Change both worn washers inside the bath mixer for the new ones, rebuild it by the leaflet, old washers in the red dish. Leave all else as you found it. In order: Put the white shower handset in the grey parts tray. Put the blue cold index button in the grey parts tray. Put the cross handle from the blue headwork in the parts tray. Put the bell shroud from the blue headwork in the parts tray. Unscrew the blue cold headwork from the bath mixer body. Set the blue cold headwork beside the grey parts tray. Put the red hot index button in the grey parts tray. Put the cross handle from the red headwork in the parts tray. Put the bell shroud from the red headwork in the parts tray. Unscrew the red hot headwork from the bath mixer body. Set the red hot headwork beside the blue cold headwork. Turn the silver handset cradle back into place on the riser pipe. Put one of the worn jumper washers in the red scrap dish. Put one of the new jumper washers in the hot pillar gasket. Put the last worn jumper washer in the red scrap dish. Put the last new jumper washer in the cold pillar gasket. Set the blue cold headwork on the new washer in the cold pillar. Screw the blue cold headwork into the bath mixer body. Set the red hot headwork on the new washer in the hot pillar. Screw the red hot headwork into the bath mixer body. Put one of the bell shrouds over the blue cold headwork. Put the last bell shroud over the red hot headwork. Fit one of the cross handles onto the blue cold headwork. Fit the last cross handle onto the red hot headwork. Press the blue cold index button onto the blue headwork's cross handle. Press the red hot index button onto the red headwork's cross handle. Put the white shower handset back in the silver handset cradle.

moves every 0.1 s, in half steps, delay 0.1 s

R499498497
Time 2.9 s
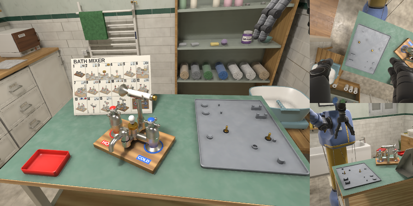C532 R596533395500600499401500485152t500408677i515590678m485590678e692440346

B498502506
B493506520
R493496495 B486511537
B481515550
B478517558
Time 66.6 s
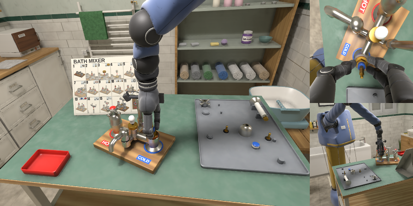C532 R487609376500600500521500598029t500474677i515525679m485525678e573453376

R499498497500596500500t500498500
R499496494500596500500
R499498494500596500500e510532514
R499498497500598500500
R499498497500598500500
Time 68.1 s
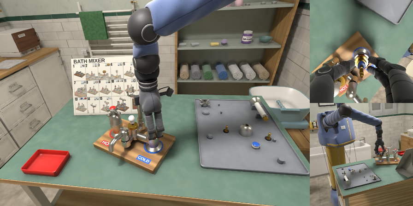C532 R487609376500600500521500402035t500470677i515528679m485528678e586478388

R498498499500596500500
R499498497500598500500e507530507
R499498497500598500500
R498498496500596500500
R499498497500596500500e504524505
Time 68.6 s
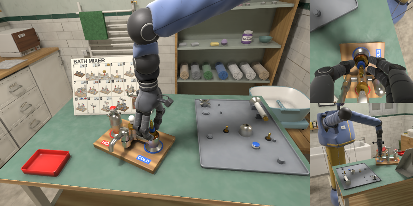C532 R487609376500600500435500424035t500470677i515528679m485528678e588485390

R499498497500598500500
R499498497500598500500
R499498497500596500500e508528506
R499498497500596500500
R499498497500590500500e503512502
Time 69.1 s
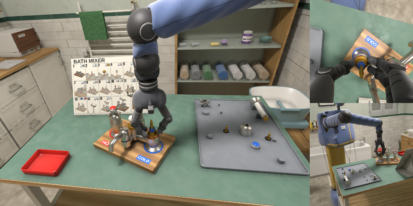C532 R487609376500600500400500506035t500470677i515528679m485528678e589492391

R499498497500568500500e493476495
R497496498500544500500e489458492
R498496496500520500500
hold
R501498498500500500500
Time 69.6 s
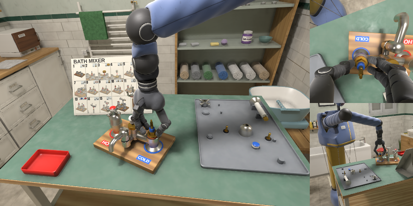C532 R487609376500600500413500550035t500470677i515528679m485528678e588487390

hold
Rt500508500i500492500m500493500
Rt500507500i500495500m500495500
Rt500506498i500495498m500495498
Rt500507497i500494498m500494498
